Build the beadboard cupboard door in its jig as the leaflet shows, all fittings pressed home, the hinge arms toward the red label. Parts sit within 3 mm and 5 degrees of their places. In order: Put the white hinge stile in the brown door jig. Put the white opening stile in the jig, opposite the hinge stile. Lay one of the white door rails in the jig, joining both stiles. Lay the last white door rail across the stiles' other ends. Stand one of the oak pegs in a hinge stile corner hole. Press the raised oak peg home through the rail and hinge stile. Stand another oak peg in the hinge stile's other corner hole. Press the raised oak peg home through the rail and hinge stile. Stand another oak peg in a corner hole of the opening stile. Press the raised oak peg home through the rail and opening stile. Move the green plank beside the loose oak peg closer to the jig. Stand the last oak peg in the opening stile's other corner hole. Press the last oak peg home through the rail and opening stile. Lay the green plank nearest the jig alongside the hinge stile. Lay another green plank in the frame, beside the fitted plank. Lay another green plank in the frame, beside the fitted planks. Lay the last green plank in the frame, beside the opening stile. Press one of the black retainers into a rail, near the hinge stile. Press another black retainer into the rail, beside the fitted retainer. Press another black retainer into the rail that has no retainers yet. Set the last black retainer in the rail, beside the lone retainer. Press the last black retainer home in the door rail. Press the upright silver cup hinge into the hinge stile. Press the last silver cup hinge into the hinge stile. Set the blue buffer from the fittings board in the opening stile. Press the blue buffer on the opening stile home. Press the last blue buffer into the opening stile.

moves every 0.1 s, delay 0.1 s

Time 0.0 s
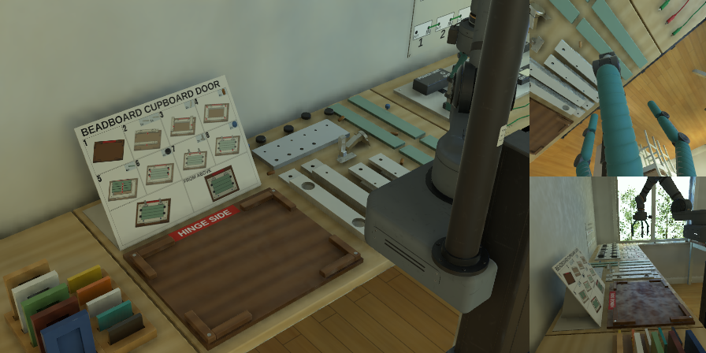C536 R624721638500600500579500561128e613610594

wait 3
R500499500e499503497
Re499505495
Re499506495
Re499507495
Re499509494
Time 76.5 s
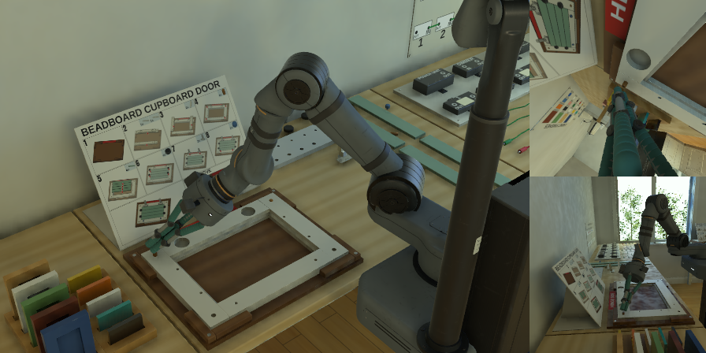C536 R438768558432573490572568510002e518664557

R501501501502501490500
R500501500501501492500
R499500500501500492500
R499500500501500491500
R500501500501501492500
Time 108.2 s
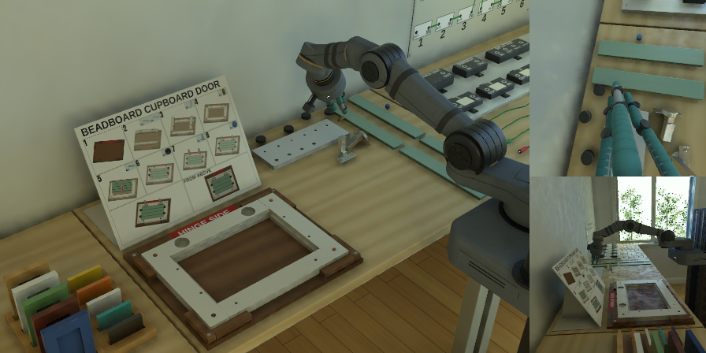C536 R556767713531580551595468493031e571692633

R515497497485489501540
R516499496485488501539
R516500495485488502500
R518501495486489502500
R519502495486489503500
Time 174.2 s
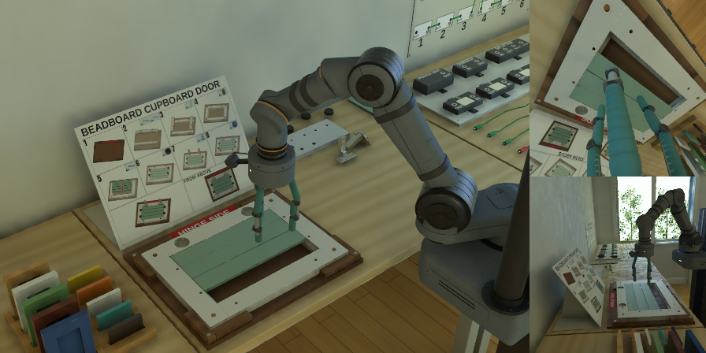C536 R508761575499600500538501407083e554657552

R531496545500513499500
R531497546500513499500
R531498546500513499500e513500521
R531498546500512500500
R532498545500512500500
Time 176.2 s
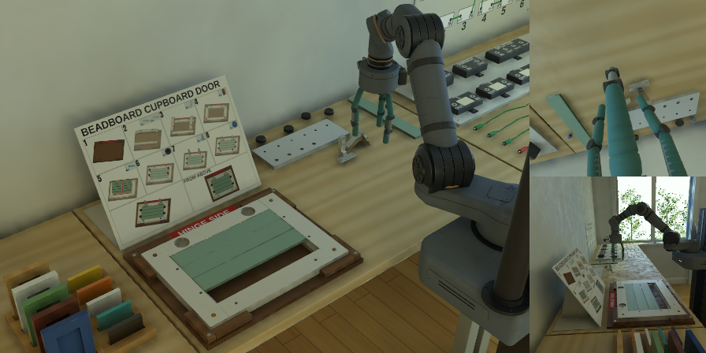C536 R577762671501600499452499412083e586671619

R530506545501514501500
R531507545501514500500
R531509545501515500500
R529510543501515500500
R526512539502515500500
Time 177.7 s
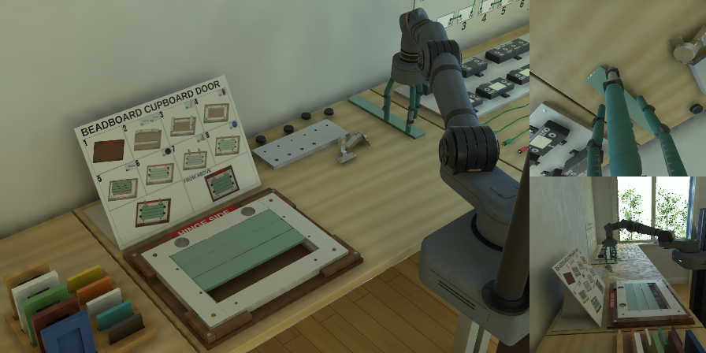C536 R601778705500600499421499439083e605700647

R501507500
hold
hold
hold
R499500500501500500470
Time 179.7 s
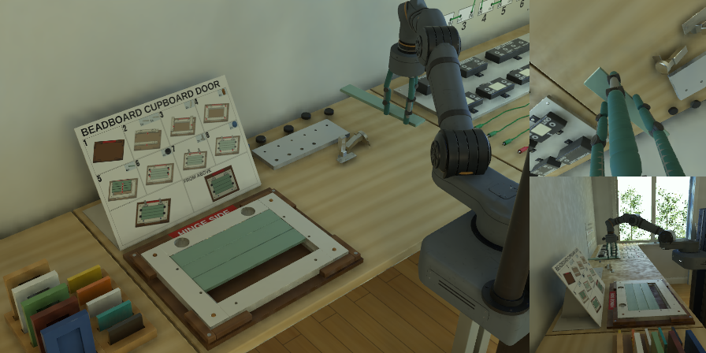C536 R594764694499600501432500427065e598681635

R473487452499484499500
R474491452499485499500
R474494452499486499500
R474495451499486499500
R474496452499487499500
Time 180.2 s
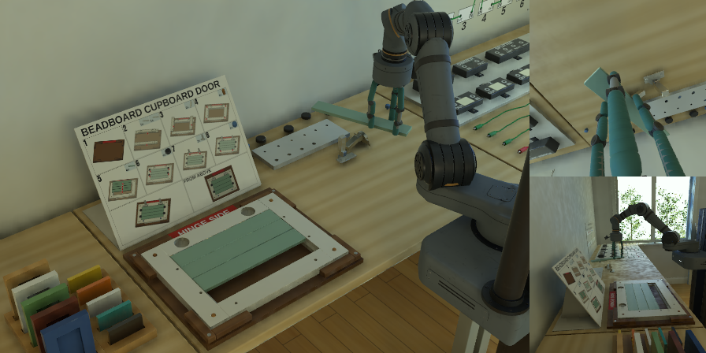C536 R579759668500600502455502411065e587665611

R474497452499487500500
R473498452499487500500
R473500452499488499500
R474501452499488499500
R474501451499488500500e487492462
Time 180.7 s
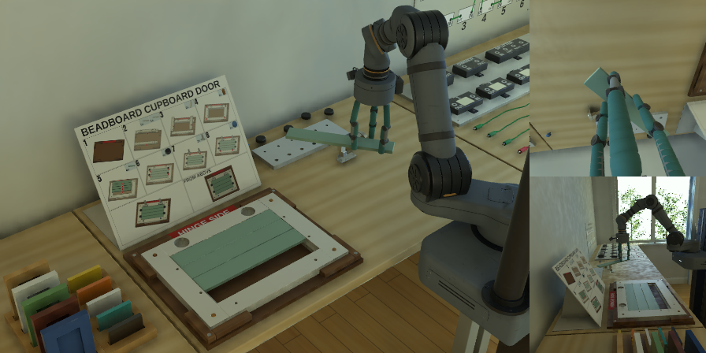C536 R565758642501600502478502402065e578657590

R474501452499488500500
R473501451499488499500
R473502453499488499500
R474503452499488500500
R474503452500488500500
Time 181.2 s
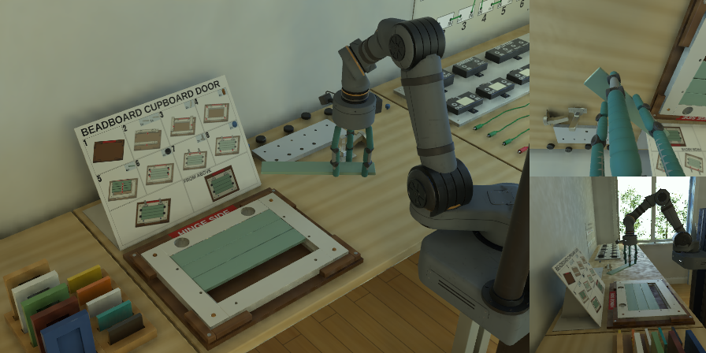C536 R550759615501600501501501400065e572653571

R474503452500488500500
R474504452499487500500
R473505452499487500500
R473505452499486500500
R474504452499486500500
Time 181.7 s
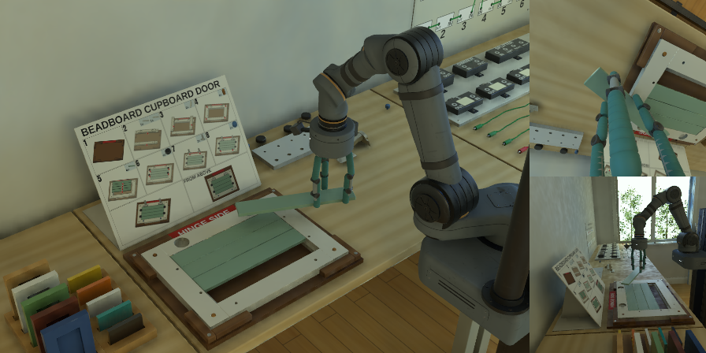C536 R534762587502600502528501404065e567652555

R474504452500486500500
R474505452500485500500
R474505453499483501500
R475504456499483501500
R478505461499485500500
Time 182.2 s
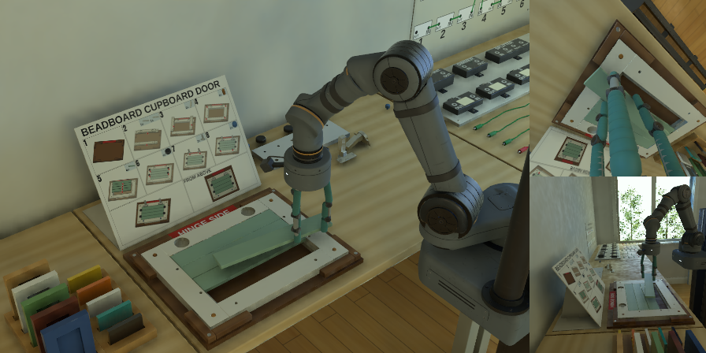C536 R519765562502600502555501417065e560654542

R487510475499490500500
R495515490
R499511499499499501500
R500503501
hold
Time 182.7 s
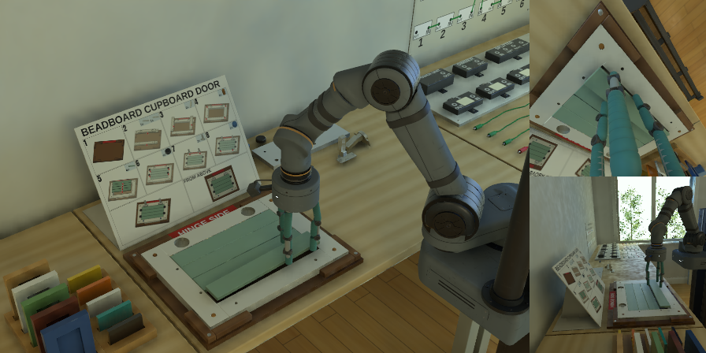C536 R517769557502600502561500421065e556656540

hold
R500500500
R499501499499500500500
R499504499
R500505500
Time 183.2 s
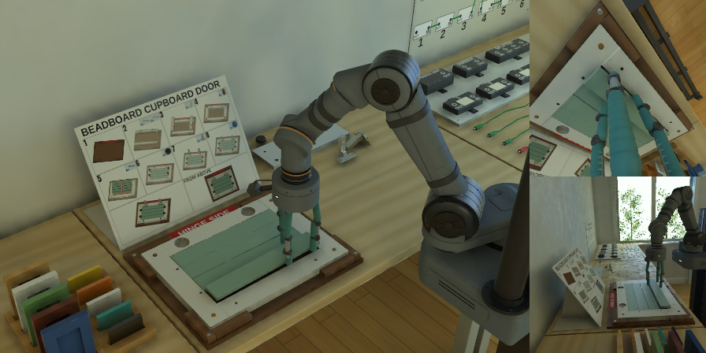C536 R517770557502600501561500421065e556656540

R500503500
R498501499
R498503499499500502500
R500505500
R501503500499500502500
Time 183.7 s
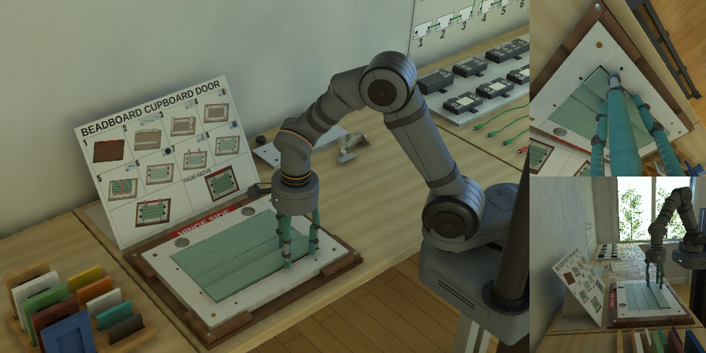C536 R516772557500600500561500421065e555657541

R500501500
R500500500
hold
hold
R500500500500500500510
R500500500500500500509
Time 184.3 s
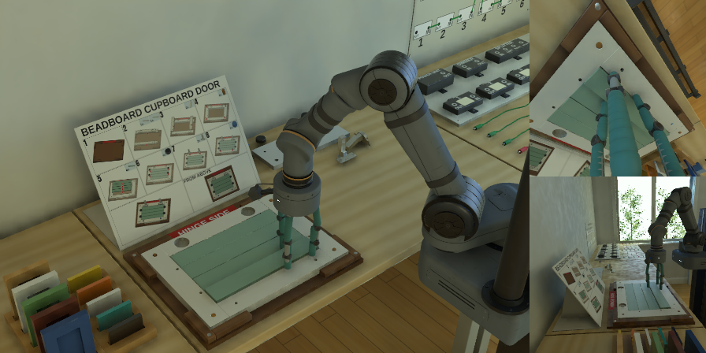C536 R516772557499600500561500421065e555657541

hold
hold
R500495500
R500485500
R499480507501500501472
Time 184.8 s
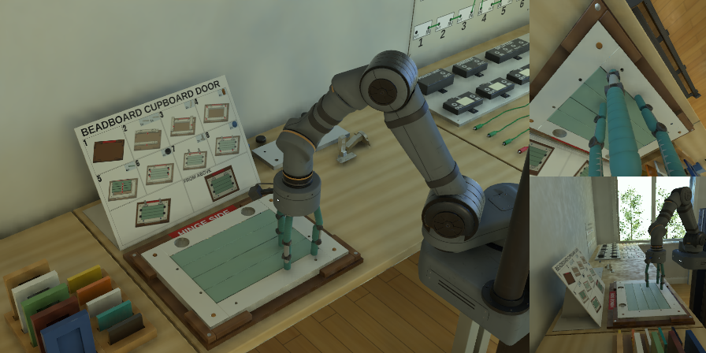C536 R516771557499600500561500421074e557656541

R498483518502500502500
R497488532503500503500
R496492544505500504500
R495493551506500504500
R495494553506500504500
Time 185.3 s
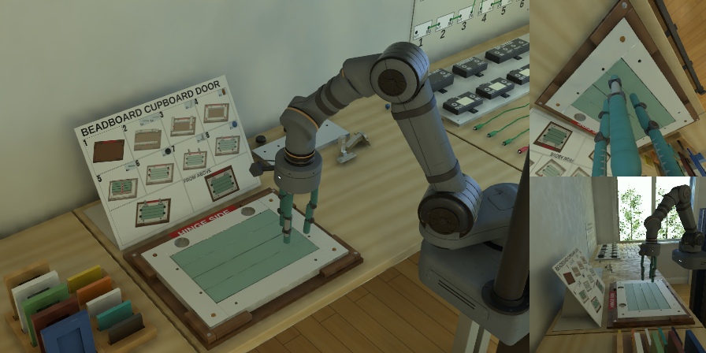C536 R515763575493600507561510421046e560654547

R496494553505500504500
R497494553505500504500
R496495552505500504500
R495495552505500504500
R495496552505500504500
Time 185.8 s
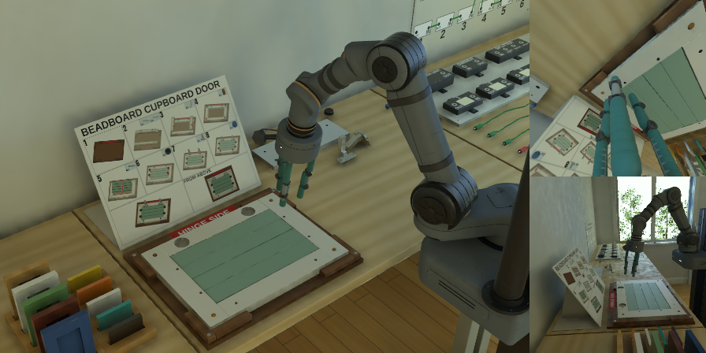C536 R513760604486598516560521423046e560655561

R496497553505500504500
R495497553505500504500
R494498552505500504500
R493499552505500504500e496513526
R493500552505500504500
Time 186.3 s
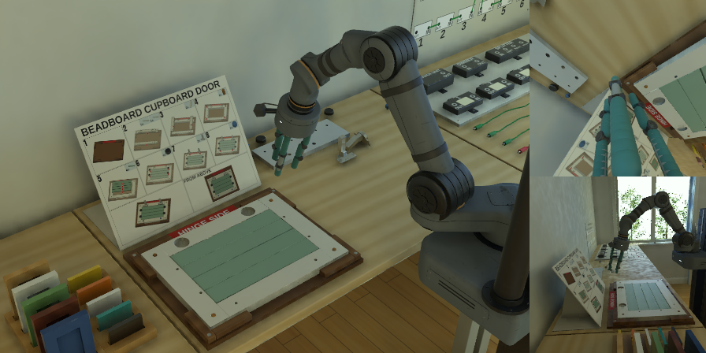C536 R511759631481595523558530424046e559660577

R492502551505500504500
R491503552505500504500
R490505552505500504500
R488506551505500504500
R487508550505500504500
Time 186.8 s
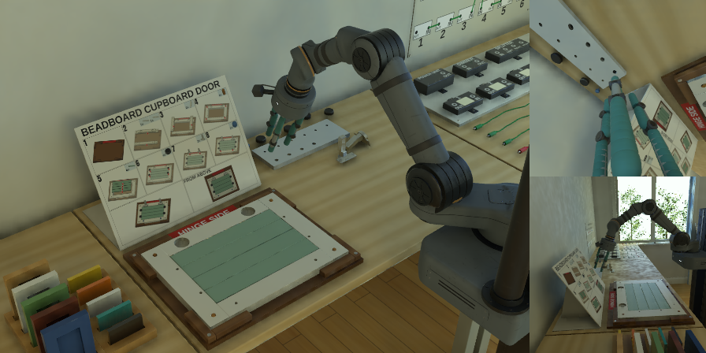C536 R506761662475592531556540428046e556670595

R485509549505500505500
R485511546505500505500
R486513541505500504500
R488515530
R491515516502500502500
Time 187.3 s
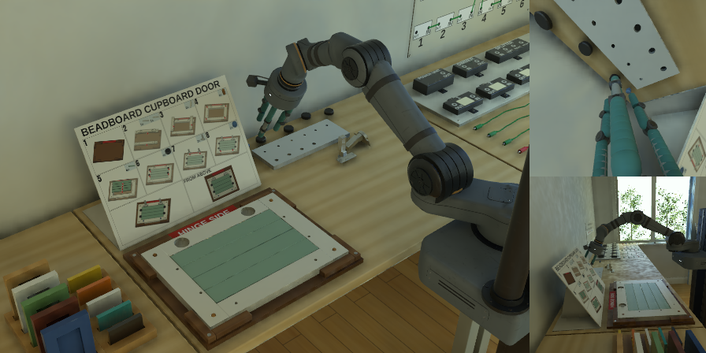C536 R500768685470588538554548430046e554686611

R494512506
R496505501
hold
hold
hold
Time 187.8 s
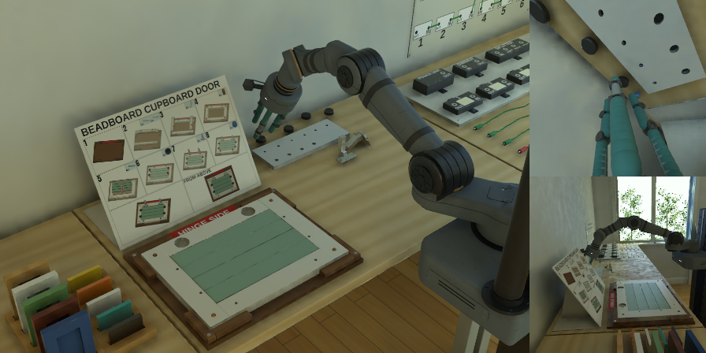C536 R498771687469587539553549431046e553688612

R499506502
R498513504
R497514504
R497512503
R498506502
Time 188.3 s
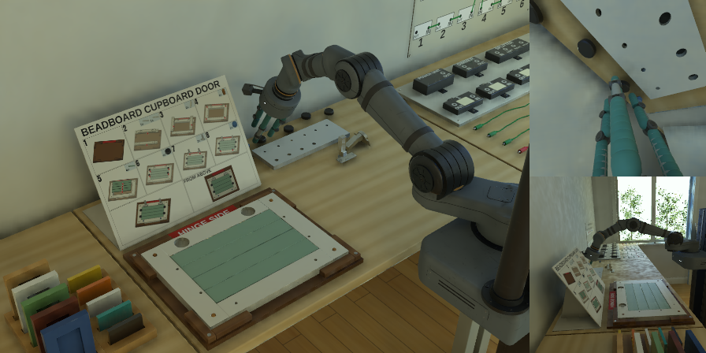C536 R497776689469587539553549431046e552693614

hold
hold
R500500500501500500485
hold
R499500499500500500500
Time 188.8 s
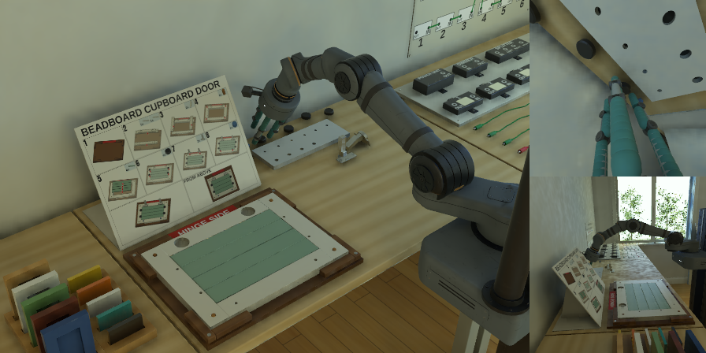C536 R497776689469587539553550431038e552693614

hold
hold
hold
hold
R500500500500500500506
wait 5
Re503492505
Re505488509
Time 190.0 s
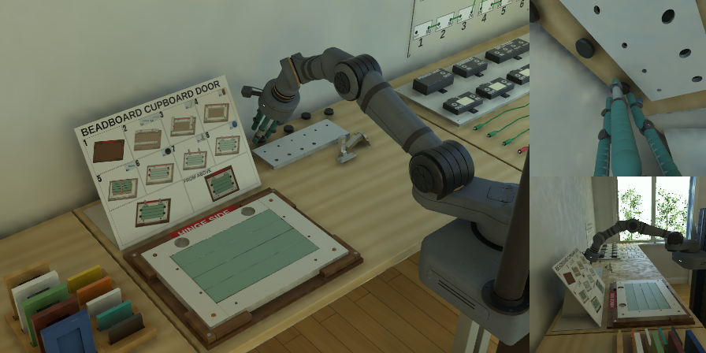C536 R496776688469587539553550431035e552692615

hold
R500499501e506494508
Re507494510
hold
Re508499508
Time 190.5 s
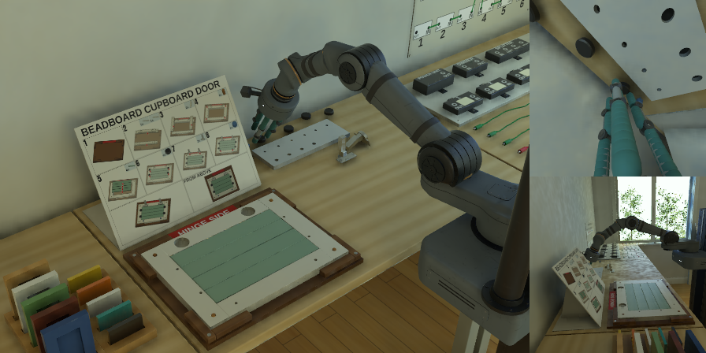C536 R497776689469587539553550431035e554689619

hold
Re509502506
Re512506508
hold
Re508508505
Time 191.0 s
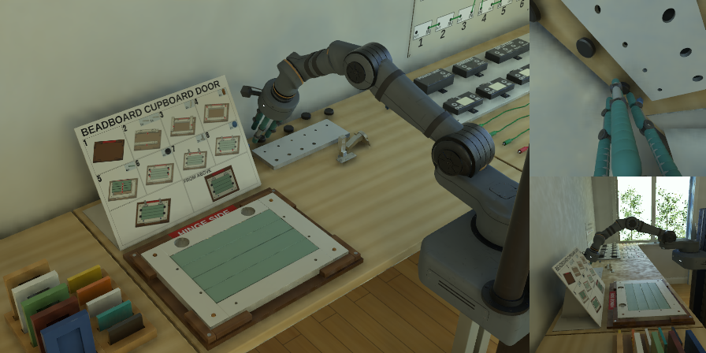C536 R497776689470587539553550431035e559690622

Re510512505
Re509514504
Re509514503
Re509516502
Re507517502
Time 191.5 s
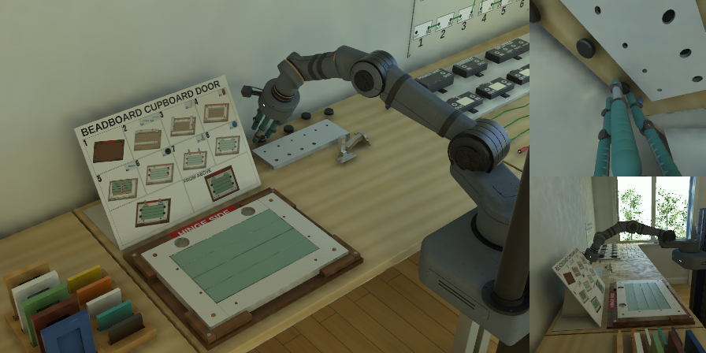C536 R497776689469587539553550431035e563698624

Re506520502
Re506520501
Re505523501
R501500500e506523500
Re504523500
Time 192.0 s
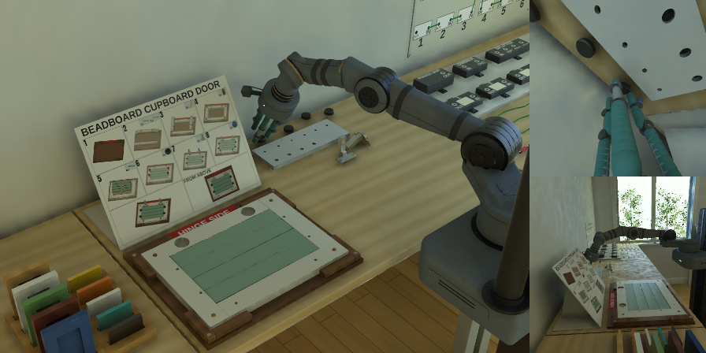C536 R497776689469587539553550431035e566709624

R500499500
R500490500500501500500e499504500
R503480498500502500500e502494498
R512475493499507500500e506484495
R521474487497512499500
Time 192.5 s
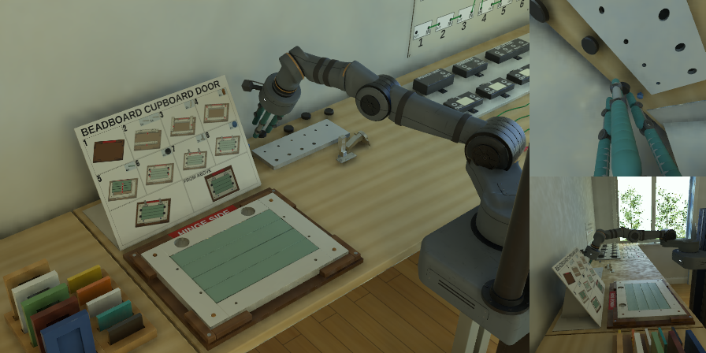C536 R499769687471587540550550429035e568710623

R524476476497516499500
R523482464497518498500
R518487454497518498500
R514491448497517498500
R510495446498516498500
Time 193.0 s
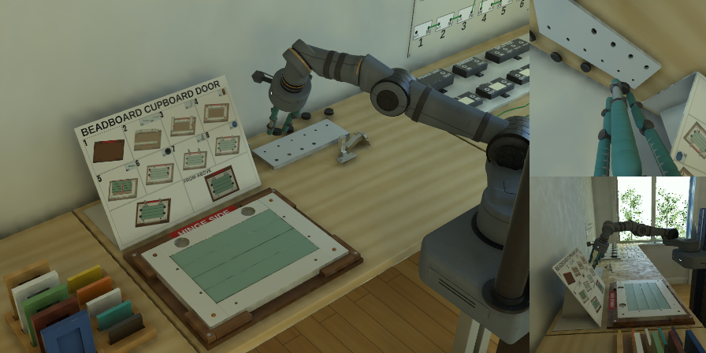C536 R509759667484589543526546415035e573701610

R507497445499515498500
R505499444499515498500
R503501443499514498500
R502503444500514498500e489501469
R502503443500514499500e488505469
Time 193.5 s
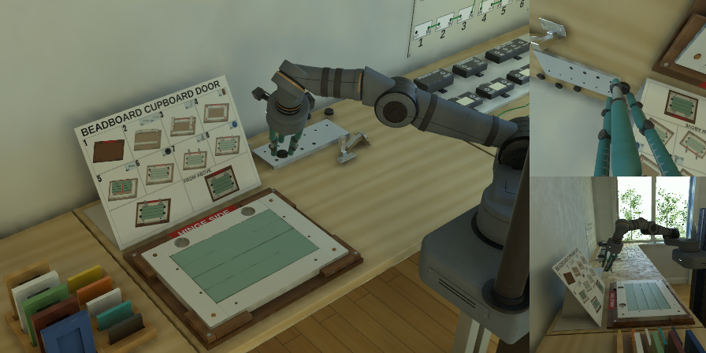C536 R511759637498589545503545411035e570699593

R501503443500514499500
R500504444501514498500
R500506444501515498500
R501505444502516499500
R503505449503516499500e479507472
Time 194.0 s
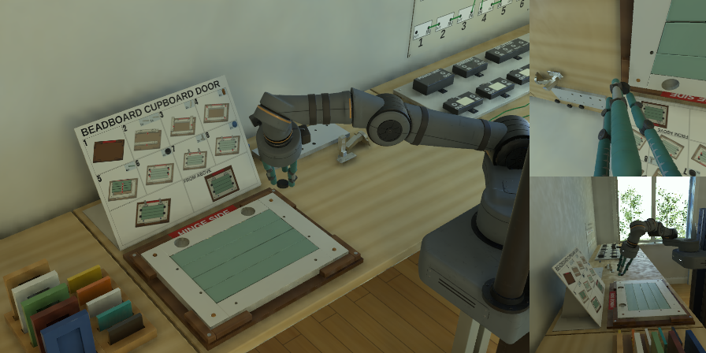C536 R511761606511588546479547414035e562700576

R503507456503515499500
R501513473501510499500
R501517490
R501512499499501500500
Re499514500
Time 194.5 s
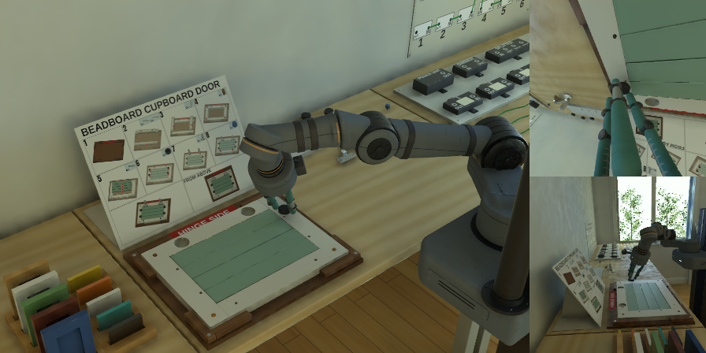C536 R512767594519587546467549420035e556705570

hold
hold
R500500500
hold
R500502500500499499500
R499503500501498499500
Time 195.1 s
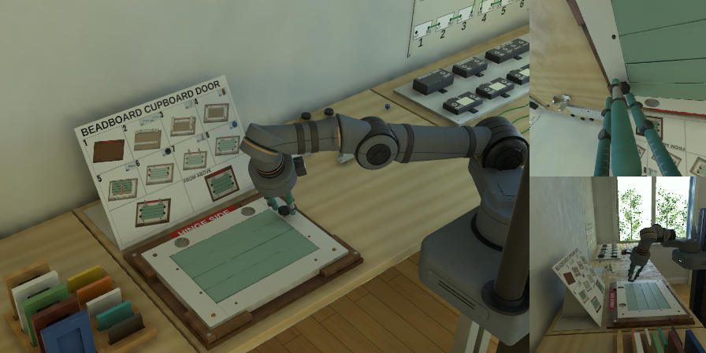C536 R512767594519587545467549419035e556708570

R499504500
R500505500
R500505500
R500505500
R500503500
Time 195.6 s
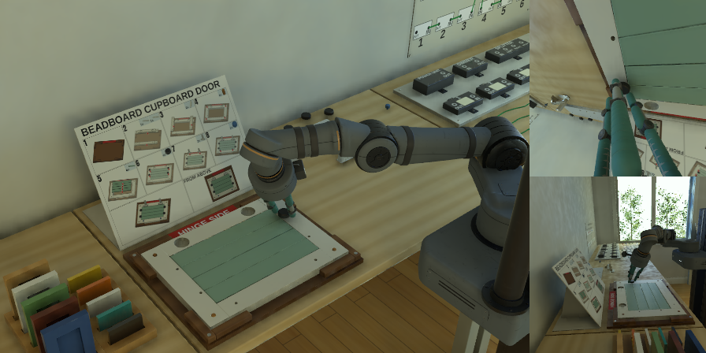C536 R512769594519587546469550419035e556710569

hold
hold
R500503500
R500506500
R500508500
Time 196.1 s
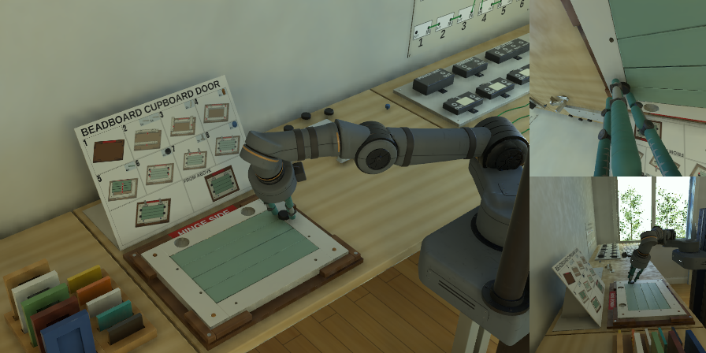C536 R512770594519586547469550419035e556711569

R500511500499501500500
hold
hold
hold
R500506500
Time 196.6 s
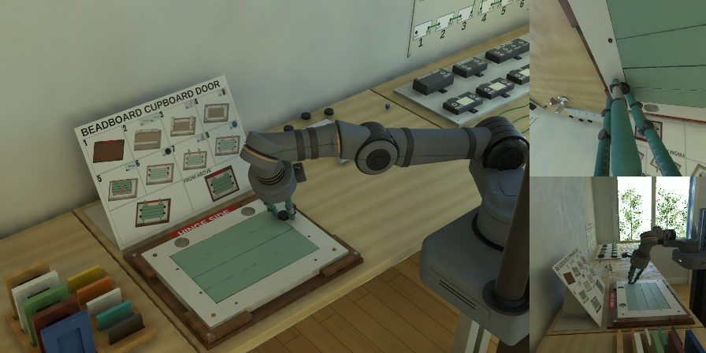C536 R512771594519587546468550419035e555711569

R500502500
R500498500
R500495500
R500494500
hold
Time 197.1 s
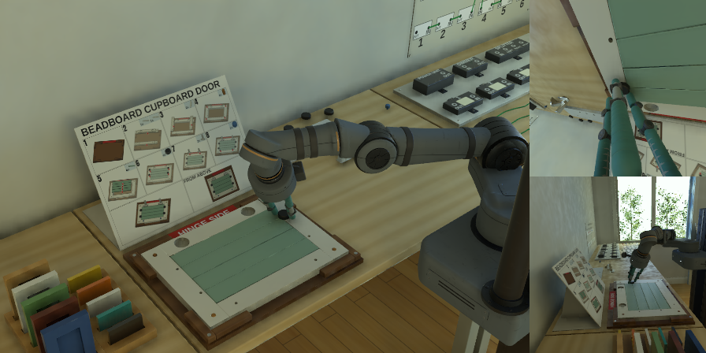C536 R512769594519587546468549419035e556710570

hold
hold
R500503500
R500505500500500500511
hold
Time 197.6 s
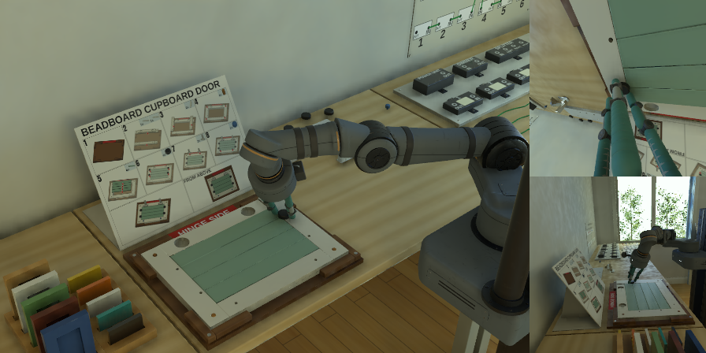C536 R512770594519587546468549419035e556711570

R500500500
hold
R500500500
R500491499
R500482500500499500500
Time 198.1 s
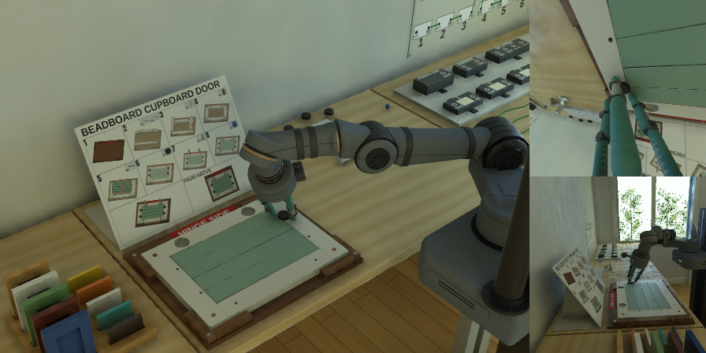C536 R512768594519587546468549419046e555710570

R501479507500497500500
R501482517500495500500
R502490533499492500500
R503496546498489500500
R503499552498488500500
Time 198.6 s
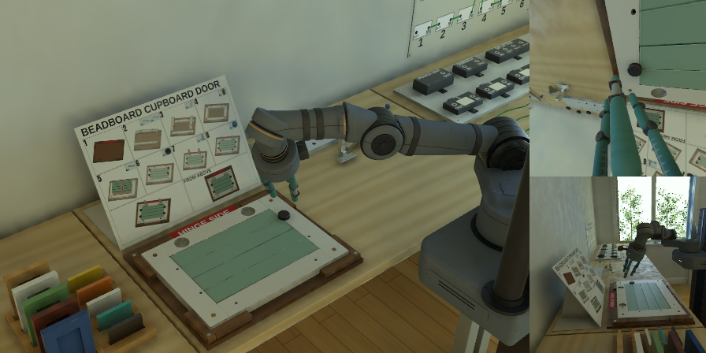C536 R513761607513588546478548415046e561705576

R502500553499489501500
R502501553499489501500
R503501553499490501500
R503502553500490501500
R502502553500490501500e513498528
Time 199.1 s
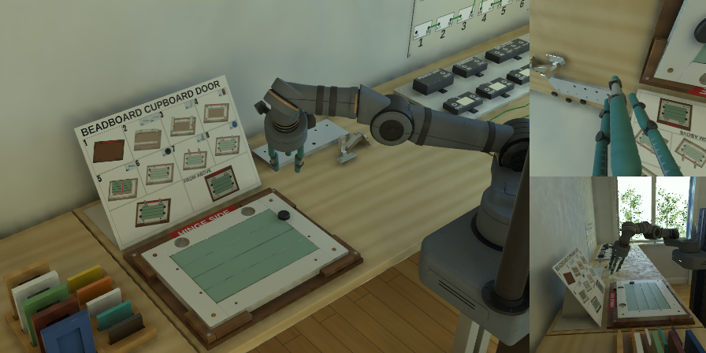C536 R515762636503589546495546411046e569706592

R502502553500490501500
R503502553500490501500
R503503553501490501500
R502502553501490501500
R502503552501490501500
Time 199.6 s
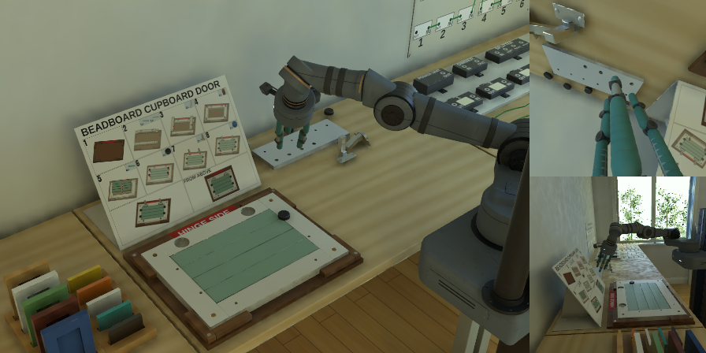C536 R517763665494589546512546412046e574706608

R502503552501489501500
R502504553501488501500
R502505552502488501500e506500529
R501507547502488502500e506500527
R500508540502489502500e504506524
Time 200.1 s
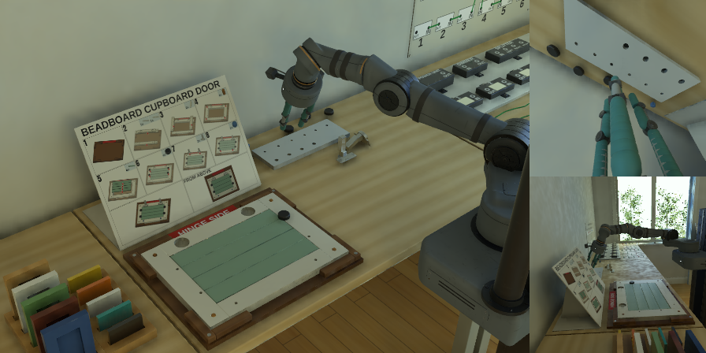C536 R518766693484588545530548417046e577707624

R499510527
R497513513501498501500
R496510503
R498504501
hold
